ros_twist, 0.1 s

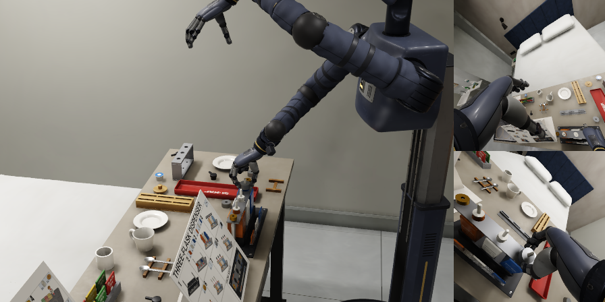R 479 -151 149, 0 1 -100, 99 -16 0, 30, tips 13 24 124, 24 68 125, 7 69 125, -10 43 56, -22 42 51. L 590 -109 676, 0 0 -100, -100 0 0, 96, tips 15 12 123, 21 -106 124, 4 -106 125, -13 -107 122, -28 -104 102. Base. Camera 755 1642 1183, -11 -89 -45, -99 13 -2

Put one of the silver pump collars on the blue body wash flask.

right_twist: {linear: {x: 0.000, y: 0.000, z: 0.000}, angular: {x: 0.00, y: -0.01, z: -0.19}}
right_gripper: {position: 0.033}
right_thumb: {thumb_x: -0.001, thumb_y: -0.018, thumb_z: 0.002}
right_index: {index_x: 0.000, index_y: 0.017, index_z: 0.001}
right_middle: {middle_x: 0.000, middle_y: 0.012, middle_z: 0.002}
right_ring: {ring_x: 0.000, ring_y: 0.000, ring_z: 0.000}
right_little: {little_x: 0.000, little_y: 0.000, little_z: 0.000}
left_twist: {linear: {x: 0.000, y: 0.000, z: 0.000}, angular: {x: 0.00, y: 0.00, z: 0.00}}
left_gripper: {position: 0.096}
left_thumb: {thumb_x: 0.000, thumb_y: 0.000, thumb_z: 0.000}
left_index: {index_x: 0.000, index_y: 0.000, index_z: 0.000}
left_middle: {middle_x: 0.000, middle_y: 0.000, middle_z: 0.000}
left_ring: {ring_x: 0.000, ring_y: 0.000, ring_z: 0.000}
left_little: {little_x: 0.000, little_y: 0.000, little_z: 0.000}
cmd_vel: {linear: {x: 0.000, y: 0.000}, angular: {z: 0.00}}
